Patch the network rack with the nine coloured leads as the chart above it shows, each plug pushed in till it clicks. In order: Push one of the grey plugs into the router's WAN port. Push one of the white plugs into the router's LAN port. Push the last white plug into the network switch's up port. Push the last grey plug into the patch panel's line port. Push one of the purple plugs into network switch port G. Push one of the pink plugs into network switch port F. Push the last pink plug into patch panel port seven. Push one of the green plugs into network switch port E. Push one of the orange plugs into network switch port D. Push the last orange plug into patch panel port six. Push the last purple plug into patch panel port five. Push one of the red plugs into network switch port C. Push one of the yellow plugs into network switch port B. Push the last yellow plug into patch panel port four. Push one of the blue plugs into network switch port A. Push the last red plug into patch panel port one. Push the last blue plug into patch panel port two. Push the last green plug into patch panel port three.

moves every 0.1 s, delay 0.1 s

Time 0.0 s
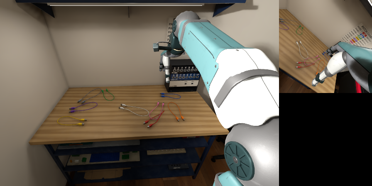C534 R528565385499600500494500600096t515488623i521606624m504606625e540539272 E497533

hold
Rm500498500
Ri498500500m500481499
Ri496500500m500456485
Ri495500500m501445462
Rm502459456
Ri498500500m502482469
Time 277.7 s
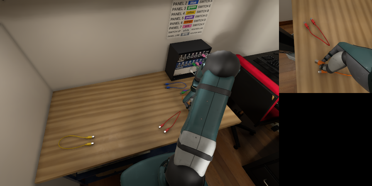C549 R584677365538573443430563534001t515534624i516556626m507544565e560562328 E485549

R503498499512532489500
R502498499513532491500
R502499499514532492500
R502499499514531494500
R502499498515531495500
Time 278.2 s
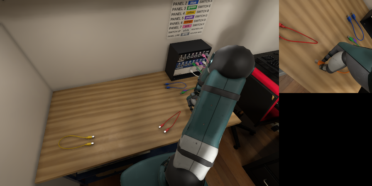C549 R585676365518581444478559578001t515534624i516556626m507544565e558553319 E485549

R502500498516532497500
R502500497516532498500
R502501497517531499500
R502502497518530500500
R502502496519530502500t503507498i501492497m500500499
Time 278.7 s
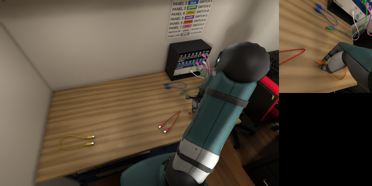C549 R585677365494594467533533588001t515534624i516556626m507544565e556547310 E485549

R501503495520529503500
R501505495521528504500
R501508496522528505500
R501511496522526506500
R501515496520522506500
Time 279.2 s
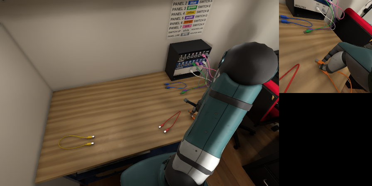C549 R585680364481597513576506564002t516533624i516556626m507544564e558546308 E485549

R501517496518518506500
R501516497514513505500
R500514498510509503500
R498510501511508504500t500508498i501493498
R495508503513508505500
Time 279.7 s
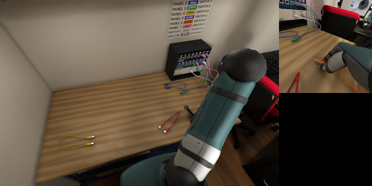C549 R585687364481586547592499539002t518533625i516555626m507544564e565556318 E485549

R494506504518510505500
R494505503523511506500
R494505503524510506500
R494505504524507506500
R495504503520505504500t499507498i502491497
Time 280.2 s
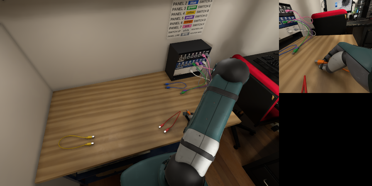C549 R583689367484562577598499521001t517534624i516556626m507544564e571572331 E485549

R497503502515503503500
R498504501509501502500
hold
R499505502501500500500
hold
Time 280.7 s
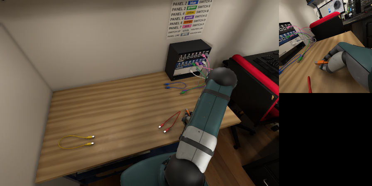C549 R581688368486542590599499516002t515533624i517555626m507545563e573584337 E485549

hold
hold
hold
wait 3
Rt501509498i501490497
R500504503t501514496i501486495
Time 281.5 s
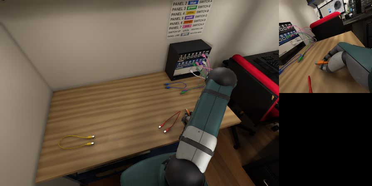C549 R581688368486542590599499516002t515533624i517555626m507545563e573584337 E485549

R503494510499500501500i501485495
R507481519497499500500t502514496m499500500
R508460525494497498500t502512497i502488496m500501499
R505444525490495497500t502511497i502489496
R500436519485493496500t502513496i503487495
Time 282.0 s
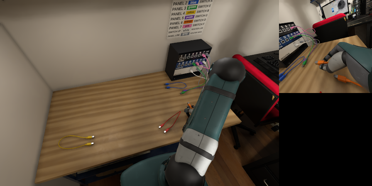C549 R584676376483549586598499520000t514534625i516554626m506545563e568570330 E485549

R495434512482492496500t502515495i503485494
R490432504480490496500
R486432498479488496500
R483432494479487496500
R481433493480485495500
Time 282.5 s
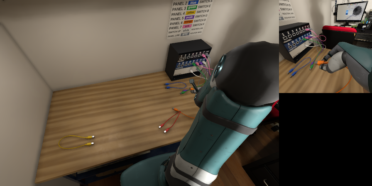C549 R579641379475576560593501537001t514534624i518555626m507545563e544535289 E485549

R475435495483482493500
R468440499487479491500
R460447509494476488500
R452455519502473485500
R445467524511473483500
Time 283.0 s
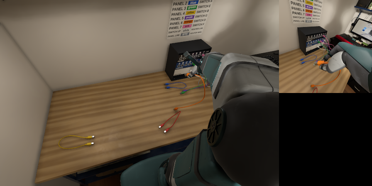C549 R563609378475591532573496569001t514534625i518555626m507545563e530533261 E485549

R441478525518474483500
R438487522523476485500
R438495519526478486500
R439500515529480488500
R439504513531482489500t504515495
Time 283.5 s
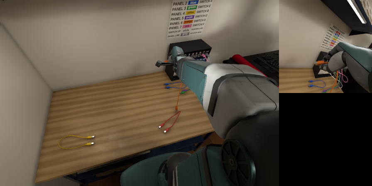C549 R533599389484581557529449581001t514534625i518555626m507545563e532534256 E485549

R443508513532484490500
R449514514533487491500
R466526517532493493500
R485538521529499494500
R508545520520504495500
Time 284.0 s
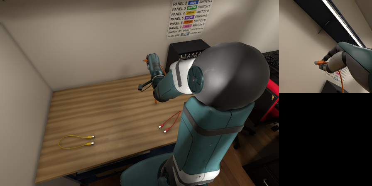C549 R510605399481541589502409542001t515534625i518555626m507545563e531534286 E485549

R531548515510508497500
R546545510503510499500
R552543510499511500500
R555540511498512500500
R557536512499512500500
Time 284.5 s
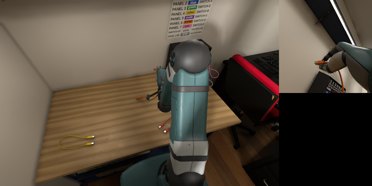C549 R531629406499531595503405531001t515533625i518555626m507545563e533552324 E485549

R560530512500512500500
R563526511500513500500
R565518511501513500500
R567511512502513500500
R568506514503512499500
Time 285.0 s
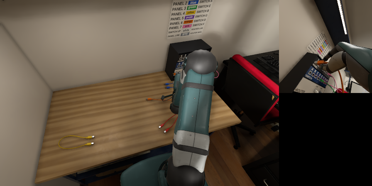C549 R564642413520530593510405528001t515533625i518555626m507545563e548566336 E485549

R567504515504511498500
R560506524507509498500
R551511536509506497500
R535516545510503496500
R518518548510500495500
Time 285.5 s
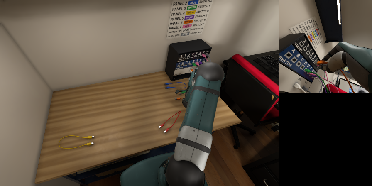C549 R595646428536517592510401514001t515533625i518555626m507545563e563581341 E485549

R505515542508498496500
R499511532506498498500
R498506518
hold
R498500501
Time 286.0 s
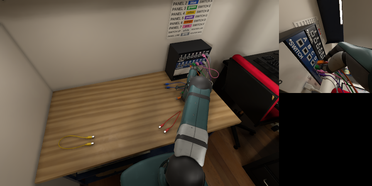C549 R597652445534505594505400503001t515533625i518555626m507545563e564604348 E485549

R498500501500500500500
hold
hold
hold
hold
R500499502499500500500
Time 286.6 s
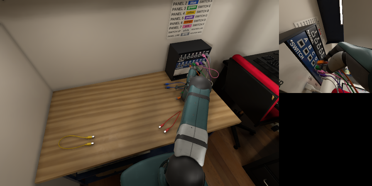C549 R597652445534505594504400503001t515533625i518555626m507545563e564604348 E485549

R500499504498501499500
R499499505498501499500
R499499505498500500500
R500498504499500500500
R501498503
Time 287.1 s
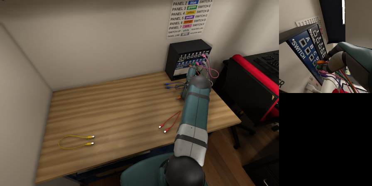C549 R597652447535507594504400506001t515533625i518555626m507545563e563604348 E485549

R501499503
R501499503
R501498503
R501498503
R502498503
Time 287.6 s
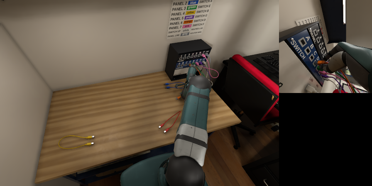C549 R597651449535507594503400506001t514534624i518555626m507545563e563604348 E485549

hold
R501501502
R500503502
R499504503
R499504503499500500500
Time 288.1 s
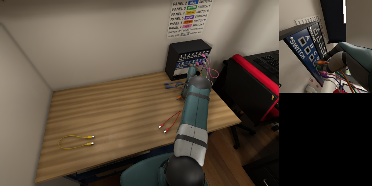C549 R598651450535507593503400506001t513534624i518555626m507545563e563604349 E485549

R499504503
R498504502498500501500t506515496
R498504503
hold
hold
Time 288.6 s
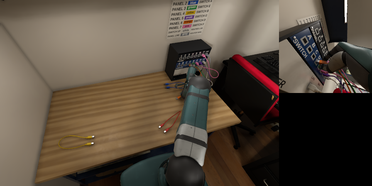C549 R597652450534509593504400508001t514534624i518555626m507545563e563605349 E485549

hold
R499502501
R500502499
R500501496
R500500493
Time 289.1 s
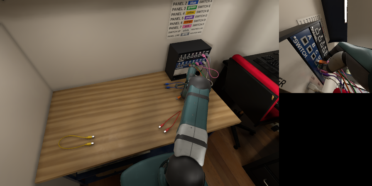C549 R597653450535509593504400508001t515534625i518555626m507545563e563604349 E485549

R501498492501501499500
R501497493502501499500
R500498494
R500498496501500500500
hold
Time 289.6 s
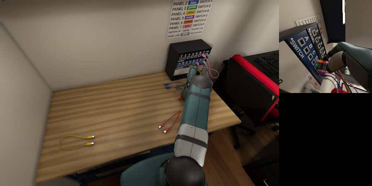C549 R598652446535508593504400507001t516534625i518555626m507545563e564603348 E485549

hold
hold
hold
hold
R499500500
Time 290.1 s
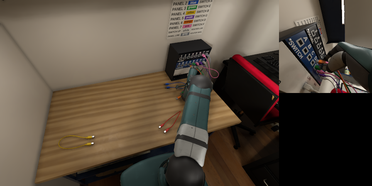C549 R598652446535507593503400506001t516534625i518555626m507545563e564602348 E485549

hold
R498500500
hold
hold
hold
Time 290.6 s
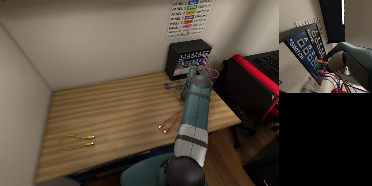C549 R597652446535507593503400506001t516534625i518555626m507545563e564602348 E485549

R500500501499501498500
R500500502499503496500
R499500503498503494500
R499500504498504494500
R500499504498504493500
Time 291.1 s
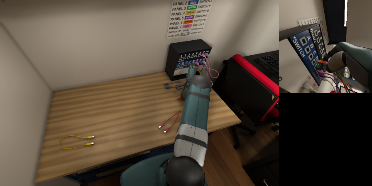C549 R597652447539507592497400508001t516534625i518555626m507545563e563603348 E485549

R500500503498504493500
R500500503498504494500
R499500504498504494500
R499500504499503495500
R501500504t502515495
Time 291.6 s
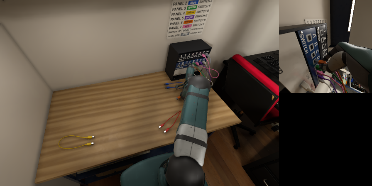C549 R597651449547504588486402512001t516534625i518555626m507545563e563604349 E485549

R501499503
R501499503
R501498503
R501498502
R501498502
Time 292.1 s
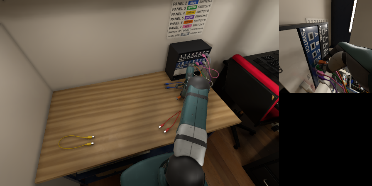C549 R598651450547504588485402513001t515534625i518555626m507545563e563605349 E485549

R502498502
hold
R500501501
R499503501
R498503501
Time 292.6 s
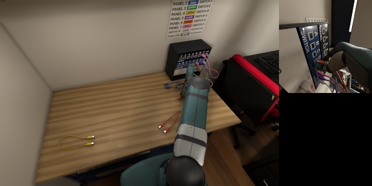C549 R598651451547504588485402512001t515534625i518555626m507545563e563605349 E485549

R498503502499500500500
R497504502498500500500
R496505502498500501500
R496506503498499501500
R496505503
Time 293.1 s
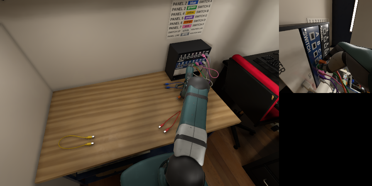C549 R597652451547506588485402514001t516534625i517556626m507545563e562606349 E485549

R496504503498500500500
R497503504
hold
hold
R497503502t500518494i502479491
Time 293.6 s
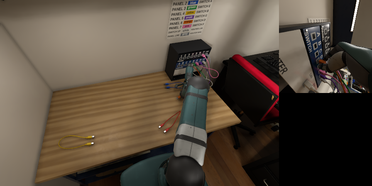C549 R597653452547507588485402515001t517534625i517556626m507545563e562605349 E485549

Rt502528488i505469484m500499501
Rt503534484i505463479
Ri503463478
R498503503m500500499
R499503504i508464479
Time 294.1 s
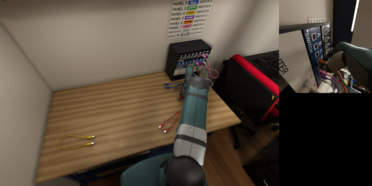C549 R597653452547507588485402515000t516535624i516555626m507544564e562605349 E485549

R498504505498499501500
R497505507
R497506508
R497507510497499500500
R495507511t504534483
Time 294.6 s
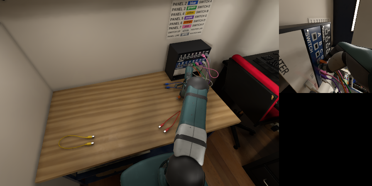C549 R597653453546508588486402516000t515535624i516556626m507545563e562606350 E485549

R494507511
R494507511
R495506510
R496504506500499500500
R498502503501500500500
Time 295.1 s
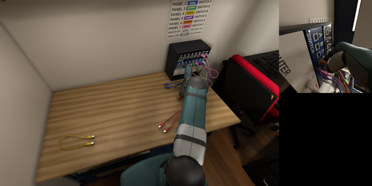C549 R596653454546508588486402517000t513536624i516557627m507545563e561606350 E485549

R498502503
R498502503
hold
R498502504
R498502503t504525489i506471486
R499501502t501509498i502489497
R499500501t500499500i500501500
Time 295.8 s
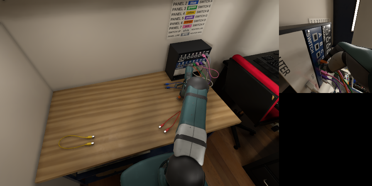C549 R597653453546507588486402515000t514536624i516557627m507545563e562606349 E485549

Rt500497500i500503500
Rt500496499i499505499
R500500499501499502500t501489499i499513498m500501503
R500500497502497506500t501489500i499511498m500499504
R500500495503494509500t501495501i500506500m500499508
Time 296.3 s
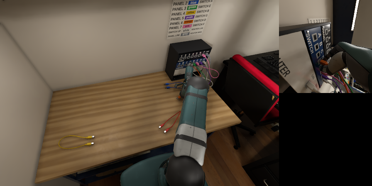C549 R597653452545508589488402515013t514528623i515566625m507545564e562606349 E485549

R500500494504493511500t501500501i500500501
R500500495503494510500m499500506
R500500497502496506500i500498500m499499503
R500500498501498503500t500501500m500500502
Rm500500502
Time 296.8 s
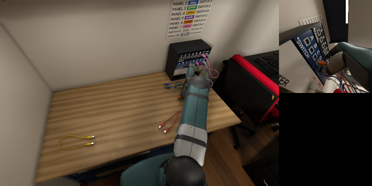C549 R596653450535510593503400509016t515525625i515569626m506543573e563604349 E485549

hold
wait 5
R500501501t500505500i500493500
hold
Rt500505500i500493500
Rt500505500i501493500
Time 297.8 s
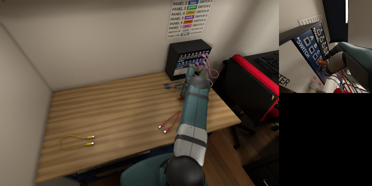C549 R596653450534510593503400509009t515529625i515564626m506543574e563605349 E485549

Rt500505500i501493500
Rt500505500i501493500
Rt500503500i500498499
Rt500506498i501491497m500500499
Rt501511496i502486495m500500497
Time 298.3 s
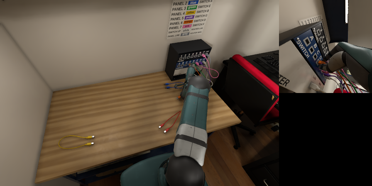C549 R596653450534510593503400509002t515534625i516558627m506543574e563605349 E485549

Rt501516494i503482493
Rm500500497
Rm500500497
Rm500500497
Rm500500497
Rt502518493i504479491m500500497
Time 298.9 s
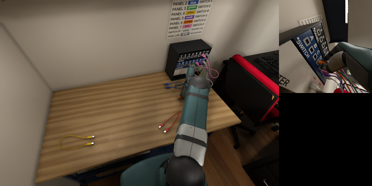C549 R596653450534510593503400509000t515535624i516557626m506543569e563605349 E485549

R500502500t503528487i506470484m500500497
R500503501499500500500t504532484i507466481m500500497
Rm500500497
hold
R499503502m500501498
R498503503498500501500
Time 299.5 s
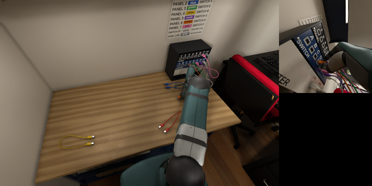C549 R596653450535510593503400509000t516536624i516557626m506544564e563605349 E485549

R498504504
R498504506
R497505508498499501500
R496506509
R496506510
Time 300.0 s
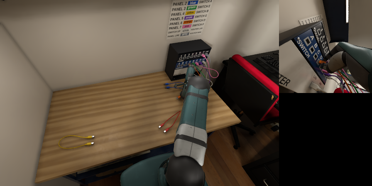C549 R596653452534511593504401510000t515537623i516557626m506545563e562605350 E485549

R496506511498499500500
R495505510
hold
R498504505499500500500
R500502501500500499500
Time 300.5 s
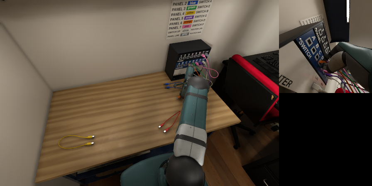C549 R595654453533511594504401510000t514538623i516558626m506545563e562606350 E485549

R500502501
R499502502499500500500
R500502502
hold
R500501501500500500500
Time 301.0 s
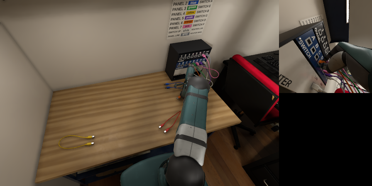C549 R596653452534510593503401510000t515537623i516558626m506545563e562605349 E485549

hold
hold
hold
R500500500500500500500
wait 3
Rt502529487i506466482
Rt501514495i503483494
Rt500499500i499500500
